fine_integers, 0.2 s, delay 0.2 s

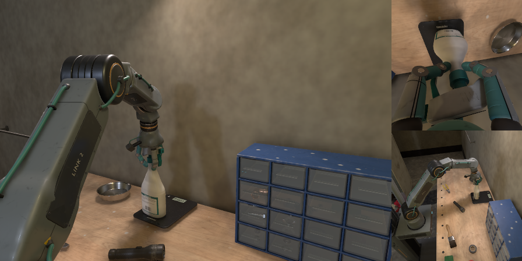R 658 276 1098, 23 17 -96, 54 80 27, 23, tips 0 -21 146, 17 10 146, -16 9 146. Camera -32 -344 1411, 83 52 -20, 53 -85 -1
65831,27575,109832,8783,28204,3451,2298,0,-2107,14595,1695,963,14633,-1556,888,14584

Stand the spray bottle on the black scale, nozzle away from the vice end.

65808,27616,109701,8793,28211,3444,2990,0,-2573,14633,2110,1163,14678,-1971,1088,14625
